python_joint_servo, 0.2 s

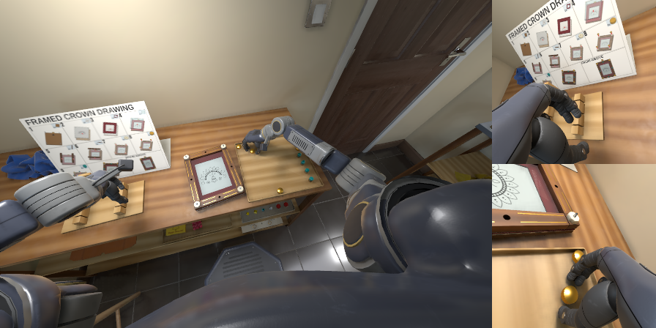R joints 42 51 -79 66 70 -51 -34, 577 -158 820, 0 0 -100, 67 74 0, 38, tips 15 21 125, 24 73 126, 7 74 125, -10 40 66, -21 39 60. L joints 83 95 -102 134 47 -75 91, 373 310 1001, 0 0 -100, -87 -50 0, 35, tips 15 -22 124, 24 -71 125, 7 -72 125, -10 -40 66, -21 -39 60. Torso joints 620. Base. Head -13 57. Camera 101 -15 1468, 52 -12 -84, -22 -97 0
right.servo_j([0.735, 0.898, -1.378, 1.150, 1.228, -0.886, -0.592])
right.gripper.move(0.038)
right.move_thumb(0.015, 0.021, 0.125)
right.move_index(0.024, 0.073, 0.126)
right.move_middle(0.007, 0.074, 0.125)
right.move_ring(-0.010, 0.040, 0.066)
right.move_little(-0.021, 0.039, 0.060)
left.servo_j([1.446, 1.652, -1.784, 2.347, 0.815, -1.317, 1.584])
left.gripper.move(0.035)
left.move_thumb(0.015, -0.022, 0.124)
left.move_index(0.024, -0.071, 0.125)
left.move_middle(0.007, -0.072, 0.125)
left.move_ring(-0.010, -0.040, 0.066)
left.move_little(-0.021, -0.039, 0.060)
torso.move(0.620)
base.move(0.000, 0.000, 0.000)
head.move(-0.227, 1.000)

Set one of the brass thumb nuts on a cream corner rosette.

right.servo_j([0.736, 0.898, -1.378, 1.152, 1.227, -0.885, -0.591])
right.gripper.move(0.036)
right.move_thumb(0.015, 0.024, 0.125)
right.move_index(0.024, 0.070, 0.126)
right.move_middle(0.007, 0.071, 0.125)
left.move_little(-0.021, -0.040, 0.059)
head.move(-0.225, 0.999)
